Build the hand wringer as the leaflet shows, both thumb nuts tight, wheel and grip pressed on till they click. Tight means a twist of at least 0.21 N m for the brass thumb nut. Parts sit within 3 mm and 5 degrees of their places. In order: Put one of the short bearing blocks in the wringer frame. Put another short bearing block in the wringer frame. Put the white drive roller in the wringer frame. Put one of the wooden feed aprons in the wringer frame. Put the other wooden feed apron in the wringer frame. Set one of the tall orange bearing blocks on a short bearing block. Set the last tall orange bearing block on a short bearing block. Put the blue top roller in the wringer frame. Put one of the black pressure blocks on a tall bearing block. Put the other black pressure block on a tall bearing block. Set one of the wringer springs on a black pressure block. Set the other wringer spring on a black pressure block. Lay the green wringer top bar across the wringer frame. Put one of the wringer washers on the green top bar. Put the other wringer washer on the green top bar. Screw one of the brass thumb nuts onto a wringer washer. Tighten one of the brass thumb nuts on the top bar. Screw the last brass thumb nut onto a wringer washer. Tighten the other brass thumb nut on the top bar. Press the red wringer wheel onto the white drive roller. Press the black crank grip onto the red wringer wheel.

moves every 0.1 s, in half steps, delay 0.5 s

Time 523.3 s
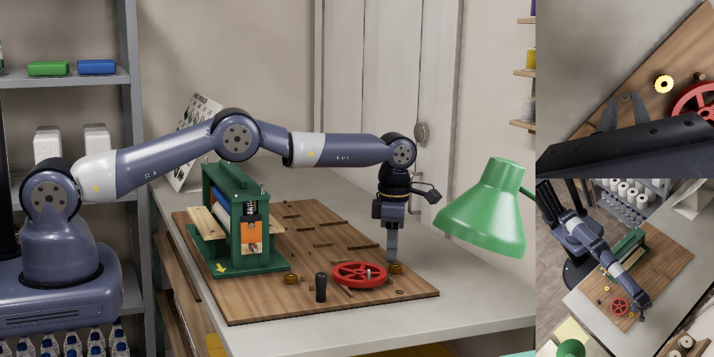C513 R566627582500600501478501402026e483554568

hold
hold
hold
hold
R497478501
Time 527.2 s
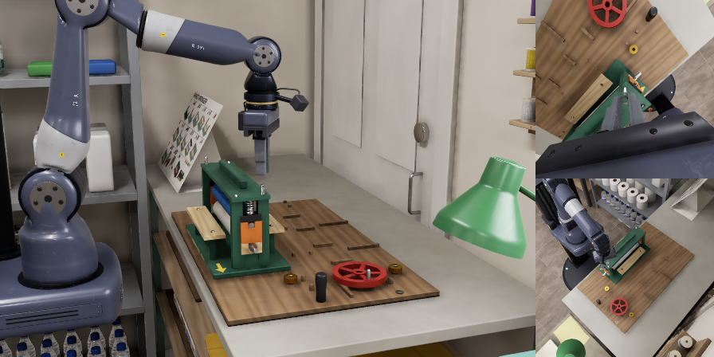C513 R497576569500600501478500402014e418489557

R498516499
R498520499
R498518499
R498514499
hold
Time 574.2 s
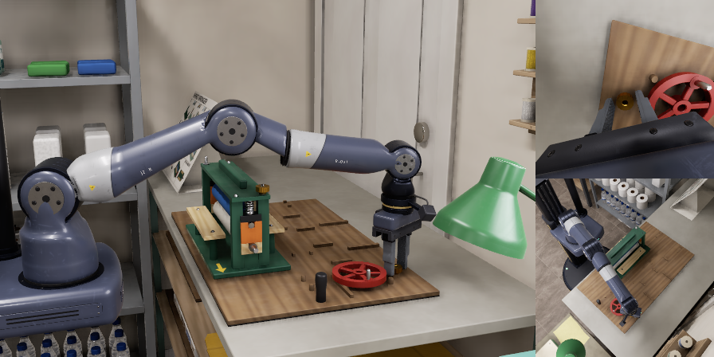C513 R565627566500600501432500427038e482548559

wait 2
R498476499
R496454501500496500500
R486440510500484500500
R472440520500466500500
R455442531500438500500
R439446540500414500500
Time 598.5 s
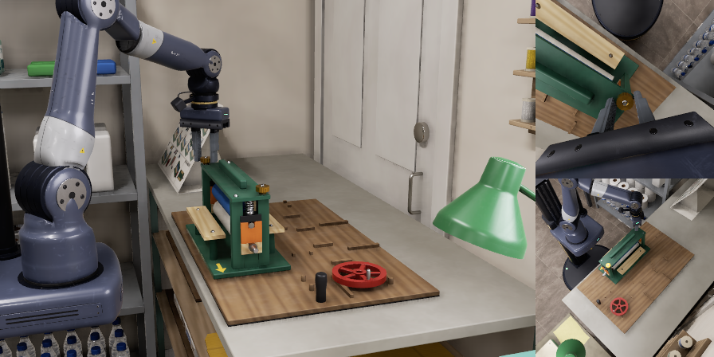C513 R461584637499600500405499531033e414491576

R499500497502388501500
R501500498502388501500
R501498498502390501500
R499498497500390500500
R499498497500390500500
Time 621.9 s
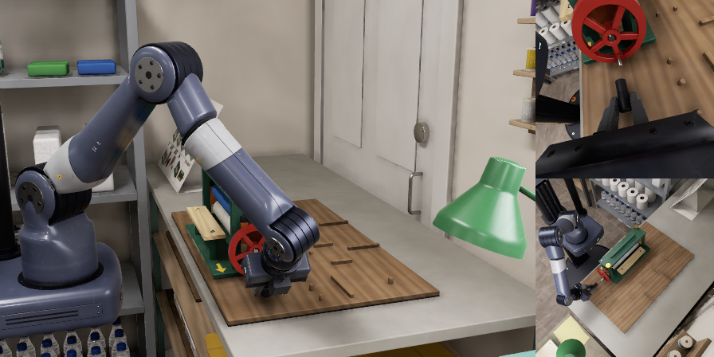C513 R497624537480571568596500529021e458519522

R504498518
R503498520
R500498517
R498498516
R497500514
R495500513
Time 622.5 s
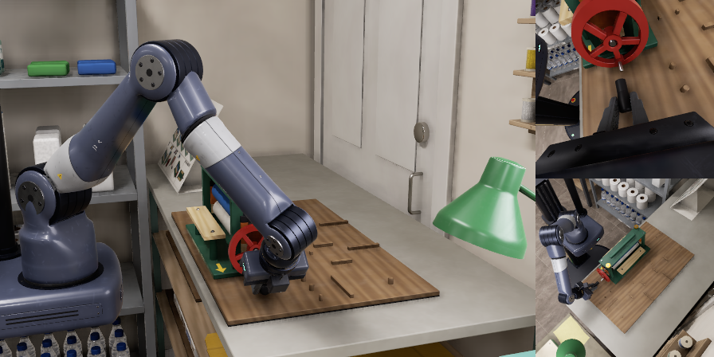C513 R497624540479571567596500529021e458518524

R493498512502500501500
R493498512
R495500515
hold
hold
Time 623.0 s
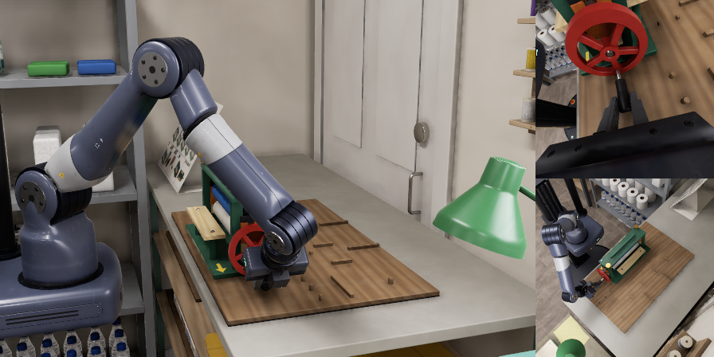C513 R497624544479571567596500529021e459517526

R498498499
hold
hold
R497500508
R495500513
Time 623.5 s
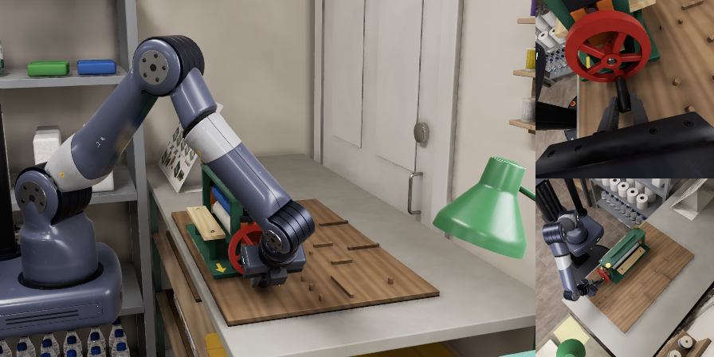C513 R496624547479570568596500529021e459517528

R495498513
R494498511
R493498512
R495498515
R493498519
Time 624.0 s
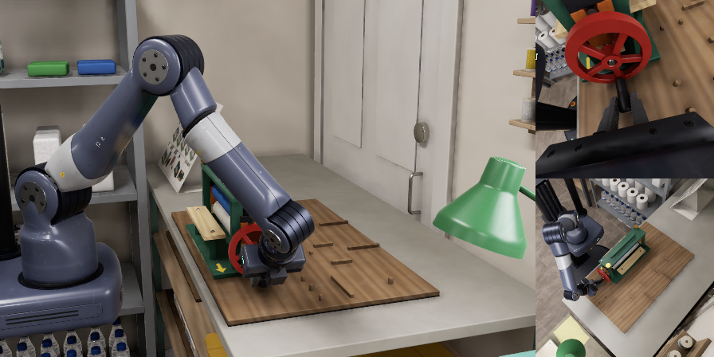C513 R496624548479570568596500529021e459516528

R493500521
hold
R491500518
hold
hold
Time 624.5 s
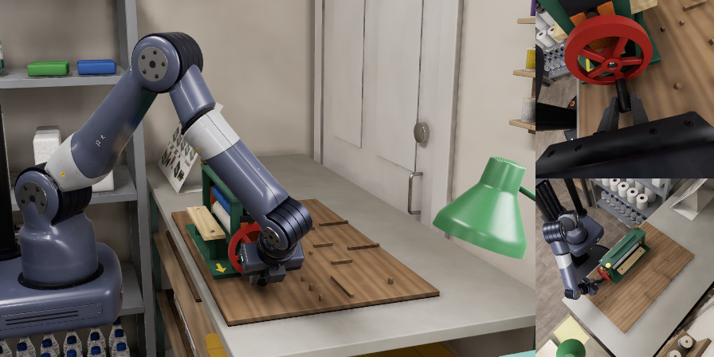C513 R495624549480572567596500529021e458515529

R493500512
R496500505
R498498499
R500498494
R500500494
R500500494
hold
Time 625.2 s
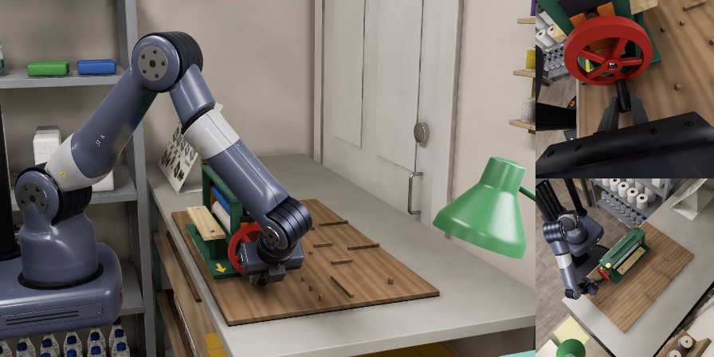C513 R495624550480572567596500529021e458515530

hold
R500500494498500499510
R500500494498500499508
hold
R498498499
R501488492
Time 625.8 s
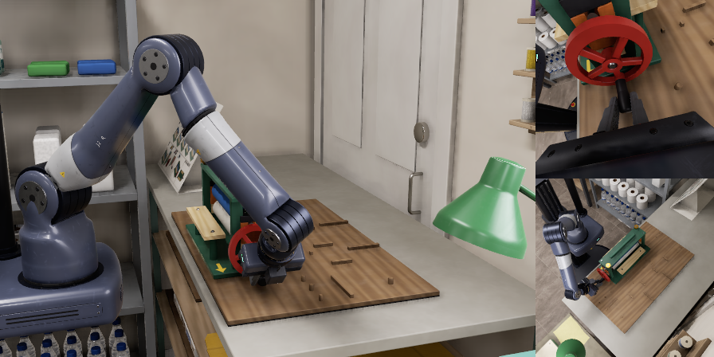C513 R495624549479570568596501529021e459516529

R506474477
R508456465500500500531
R510442461
R508426471
R502406488
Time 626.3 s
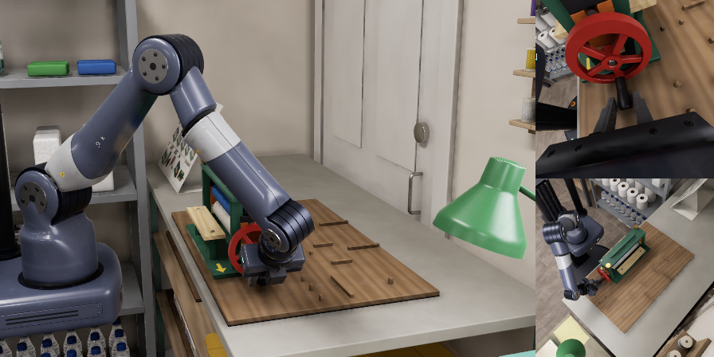C513 R496624548479571568596501529029e458516528

R497410501
R495438507
R497468508
hold
hold
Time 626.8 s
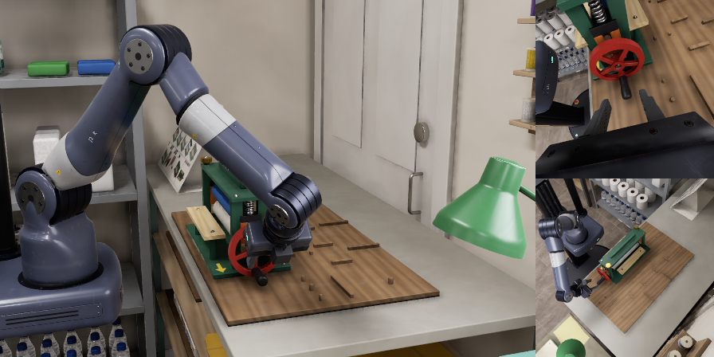C513 R499609540479571568596500529055e453512527

hold
hold
hold
hold
hold
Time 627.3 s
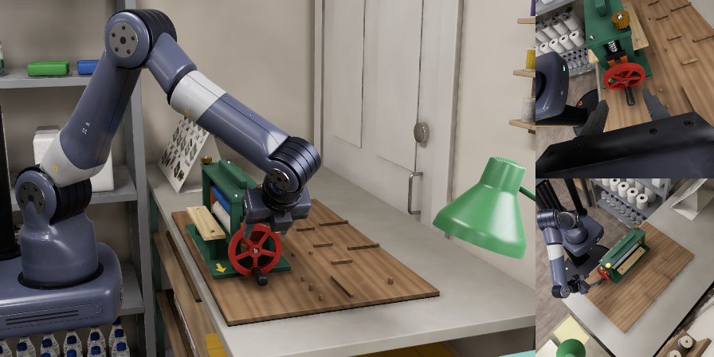C513 R498597541479571568596500529060e447506530

hold
hold
hold
hold
hold
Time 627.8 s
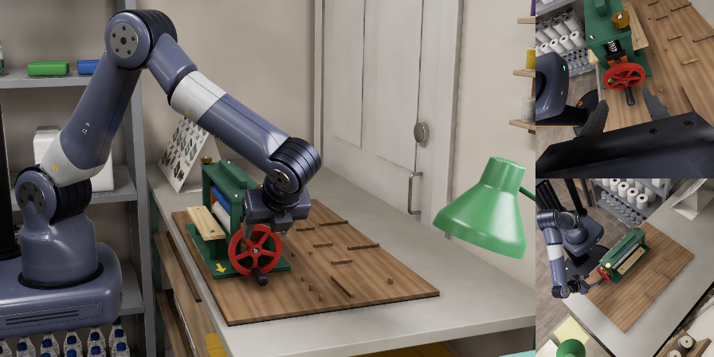C513 R498597541479571568596500529060e447506530

hold
hold
hold
hold
hold
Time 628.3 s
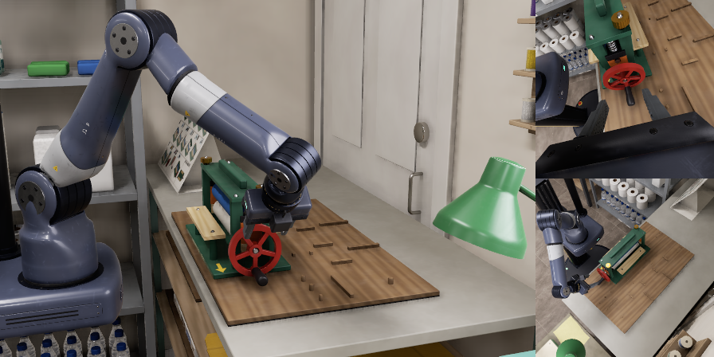C513 R498597541479571568596500529060e447506530

done
